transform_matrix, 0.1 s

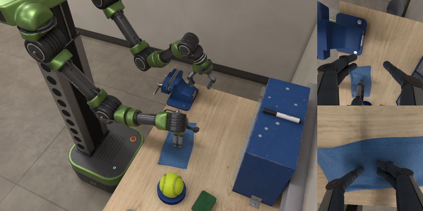R 645 -156 920, 0 0 -100, 18 -98 0, 28, tips 0 -23 146, 12 22 147, -12 22 147. L 649 88 1065, 0 0 -100, 99 12 0, 60, tips 0 39 146, 12 -38 147, -12 -38 146. Camera 920 -859 2020, -31 58 -75, 90 43 -4
right matrix: 0.984 0.176 -0.002 0.645 0.176 -0.984 0.001 -0.156 -0.002 -0.001 -1.000 0.920; gripper: 0.028; thumb: 0.000 -0.023 0.146; index: 0.012 0.022 0.147; middle: -0.012 0.022 0.147
left matrix: -0.123 0.992 -0.003 0.649 0.992 0.123 0.001 0.088 0.001 -0.003 -1.000 1.065; gripper: 0.060; thumb: 0.000 0.039 0.146; index: 0.012 -0.038 0.147; middle: -0.012 -0.038 0.146

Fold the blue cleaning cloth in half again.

right matrix: 0.984 0.176 -0.002 0.645 0.176 -0.984 0.001 -0.156 -0.002 -0.001 -1.000 0.916; middle: -0.012 0.023 0.147
